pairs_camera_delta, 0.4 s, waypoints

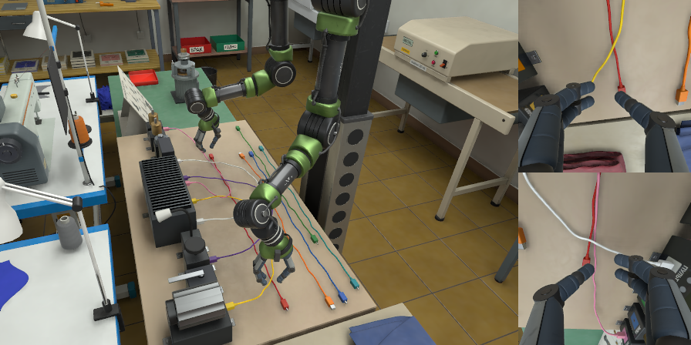R -218 -109 1664, -14 81 57, -77 28 -58, 28, tips 0 -23 145, 12 22 147, -12 21 147. L 36 297 1115, -8 85 52, 100 5 8, 27, tips 0 23 146, 12 -22 147, -12 -22 147. Base. Camera 1768, 4 -82 -58

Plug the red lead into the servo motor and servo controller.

R: position x=+11 y=+8 z=+55 rotation rx=+1.5 ry=+15.6 rz=+9.1 grip=+1 thumb thumb_x=+0 thumb_y=+0 thumb_z=+0 index index_x=+0 index_y=+1 index_z=+0 middle middle_x=+0 middle_y=+0 middle_z=+0 | L: position x=+37 y=+43 z=+1 rotation rx=+0.1 ry=-13.8 rz=-11.4 grip=+1 thumb thumb_x=+0 thumb_y=+1 thumb_z=+0 index index_x=+0 index_y=+0 index_z=+0 middle middle_x=+0 middle_y=+0 middle_z=+0 | base forward=+0 left=+0 turn_left=+0.0
